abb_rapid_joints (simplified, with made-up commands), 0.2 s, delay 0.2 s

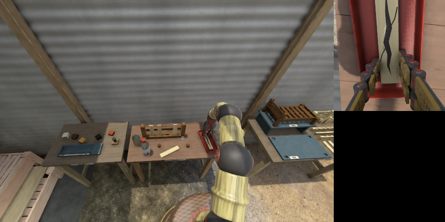R joints 24 60 25 59 0 37 -26, 675 -281 27, -1 0 -100, -5 100 0, 33. Torso joints 261. Camera 59 176 1083, 67 -10 -73, -15 -99 0
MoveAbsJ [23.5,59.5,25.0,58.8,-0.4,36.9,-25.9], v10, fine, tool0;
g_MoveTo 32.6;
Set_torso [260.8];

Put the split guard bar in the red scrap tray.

MoveAbsJ [23.6,58.8,25.5,59.5,0.1,35.4,-26.3], v20, fine, tool0;
g_MoveTo 46.7;
